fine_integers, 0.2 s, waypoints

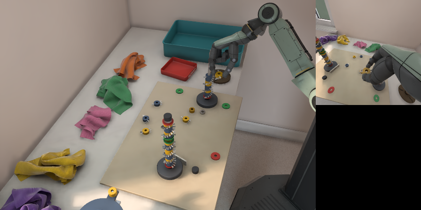R 243 -367 263, 39 25 -89, 54 -84 0, 12, tips 20 33 149, 21 75 150, 8 54 76, -13 52 67. Camera 879 333 960, -34 -65 -68, -86 50 -5
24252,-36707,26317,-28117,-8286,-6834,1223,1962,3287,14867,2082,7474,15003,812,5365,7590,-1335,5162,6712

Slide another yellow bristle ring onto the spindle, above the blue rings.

22656,-39858,29991,-27991,-8443,-6857,29,2162,4337,14617,2232,6374,14653,807,5319,7630,-1333,5111,6786
